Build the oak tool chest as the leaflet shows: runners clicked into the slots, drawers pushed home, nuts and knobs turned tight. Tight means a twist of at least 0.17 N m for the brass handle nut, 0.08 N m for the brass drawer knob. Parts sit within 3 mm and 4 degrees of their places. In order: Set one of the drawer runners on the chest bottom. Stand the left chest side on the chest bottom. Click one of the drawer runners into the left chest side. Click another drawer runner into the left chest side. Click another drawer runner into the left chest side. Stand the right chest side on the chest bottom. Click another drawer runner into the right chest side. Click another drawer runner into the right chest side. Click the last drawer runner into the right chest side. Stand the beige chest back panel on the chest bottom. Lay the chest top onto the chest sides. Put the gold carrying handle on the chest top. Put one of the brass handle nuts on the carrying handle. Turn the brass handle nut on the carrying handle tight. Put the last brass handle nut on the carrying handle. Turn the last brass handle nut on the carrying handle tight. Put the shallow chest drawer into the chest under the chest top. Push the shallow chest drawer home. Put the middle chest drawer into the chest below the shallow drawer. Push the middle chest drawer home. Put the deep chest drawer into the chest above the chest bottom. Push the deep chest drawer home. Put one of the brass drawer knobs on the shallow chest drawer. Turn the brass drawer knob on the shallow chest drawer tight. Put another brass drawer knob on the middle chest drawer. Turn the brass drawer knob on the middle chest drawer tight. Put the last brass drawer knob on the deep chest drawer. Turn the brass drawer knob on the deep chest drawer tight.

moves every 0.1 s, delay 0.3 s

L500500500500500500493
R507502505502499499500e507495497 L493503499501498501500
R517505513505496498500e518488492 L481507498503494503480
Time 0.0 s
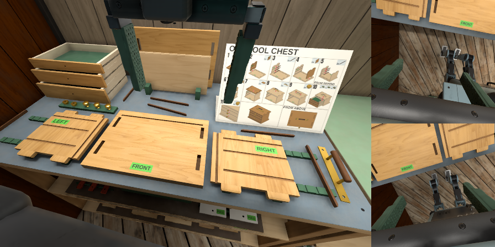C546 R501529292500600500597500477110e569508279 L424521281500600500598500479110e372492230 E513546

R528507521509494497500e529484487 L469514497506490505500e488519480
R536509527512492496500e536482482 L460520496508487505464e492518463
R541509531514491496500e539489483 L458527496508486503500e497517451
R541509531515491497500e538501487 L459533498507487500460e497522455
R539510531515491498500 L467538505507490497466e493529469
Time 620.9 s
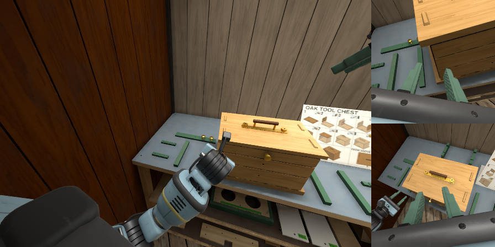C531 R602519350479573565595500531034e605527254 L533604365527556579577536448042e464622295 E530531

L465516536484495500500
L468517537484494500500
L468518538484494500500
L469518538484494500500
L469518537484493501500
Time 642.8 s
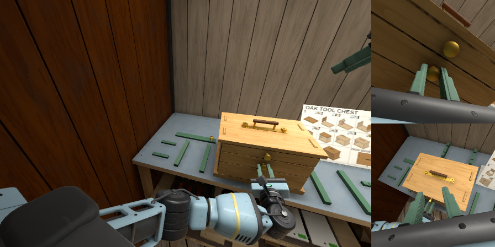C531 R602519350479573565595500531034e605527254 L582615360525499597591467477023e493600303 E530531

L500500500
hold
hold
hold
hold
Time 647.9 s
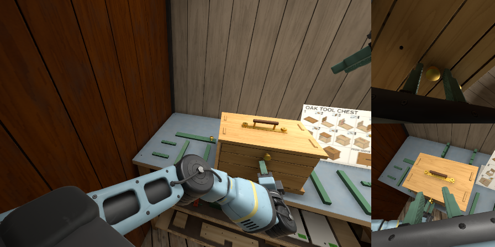C531 R602519350479573565595500531034e605527254 L581615361523498597460409508042e504575310 E530531

L502501500486502454500
L501501499485501446500
L500499500485500445500
L500499500485500445500e493513500
L500499500485500445500
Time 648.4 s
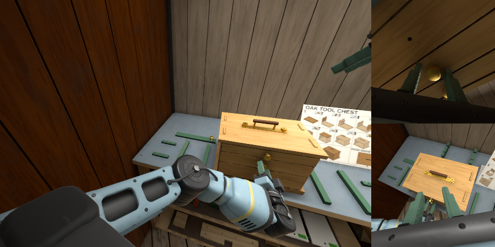C531 R602519350479573565595500531034e605527254 L582616361525500597429432518042e501578311 E530531

L500500500485500445500
L500500500485499444500
L500499501485499444500e496512495
L500499500485500445500
L499499500485500445500
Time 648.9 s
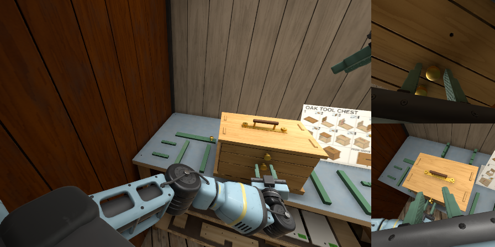C531 R602519350479573565595500531034e605527254 L582616360525499597409533524042e497586311 E530531

L499500500485500444500
L500500501485500444500e497510494
L500500501485500445500
L500499500485500445500
L500500500485500445500
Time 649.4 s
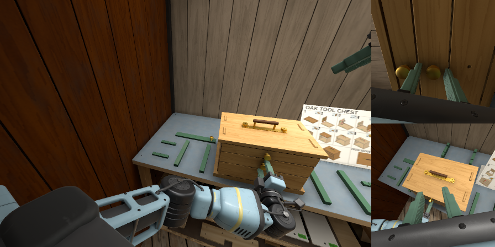C531 R602519350479573565595500531034e605526254 L581615360524499597485599505042e494593307 E530531

L500499500485500445500e498509493
L500500500485500444500
L500500500485500444500
L500500500484500445500e498508494
L500499500485500445500
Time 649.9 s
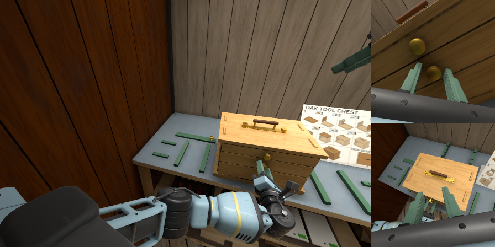C531 R602519350479573565595500531034e605527254 L581616361524500597578560481042e493599304 E530531

L499500500485500444500
L499501500485500444500
L500499501487500452500e499505495
L500500500493500472500
L500500500498500491500
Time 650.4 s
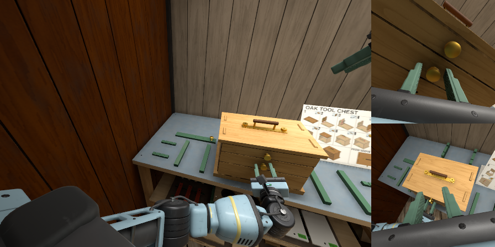C531 R602519350479573565595500531034e605527254 L581616361524501597588457478042e492604299 E530531

hold
hold
L500500500500500500460
L500500500500500500460
L500500500500500500463
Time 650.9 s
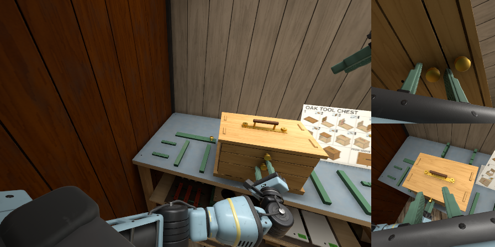C531 R602519350479573565595500531034e605527254 L581616361524500597559421486042e492606297 E530531

hold
hold
L500500501
hold
L501500502
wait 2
L500500501501500505500
